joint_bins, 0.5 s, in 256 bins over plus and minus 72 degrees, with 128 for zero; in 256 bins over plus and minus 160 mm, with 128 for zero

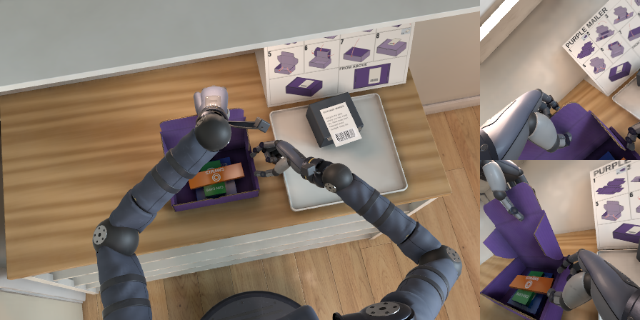R joints 21 46 -34 108 63 -34 52, 536 -114 880, 4 83 -56, 100 -3 3, 22, tips 20 22 124, 18 75 125, 6 44 71, -10 41 63, -21 40 57. L joints 73 6 -57 82 32 -89 46, 639 -41 1025, 11 -1 -99, -98 19 -10, 27, tips 15 -18 125, 15 -76 125, 7 -44 74, -10 -40 66, -21 -39 60. Torso joints 664. Base. Camera 152 39 2115, 31 -9 -95, -25 -97 1

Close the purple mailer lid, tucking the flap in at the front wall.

128 128 128 128 128 128 128 73 128 127 128 128 129 128 128 128 128 128 128 129 128 128 128 119 138 115 155 94 139 145 14 129 119 125 129 138 126 128 128 127 128 128 128 128 128 127 129 128 128 128
